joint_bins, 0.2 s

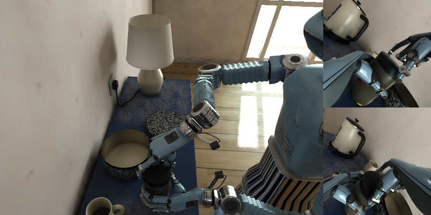R joints 80 25 -64 97 33 -69 62, 575 169 152, 6 3 -100, 87 49 7, 61, tips 16 30 128, 16 146 127, 7 68 66, -10 64 58, -22 62 52. L joints 0 16 -7 113 -13 -20 113, 569 170 84, 61 -78 -10, -79 -62 0, 97, tips 16 -33 129, 25 -146 127, 7 -146 127, -11 -146 122, -28 -143 107. Torso joints 349. Camera 543 591 776, 4 -77 -64, -100 -7 2

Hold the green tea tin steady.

132 125 129 118 142 126 120 108 128 128 128 128 128 128 128 128 128 128 128 128 128 128 128 128 128 128 128 128 128 128 194 128 128 128 128 128 128 128 128 128 128 128 128 128 128 128 128
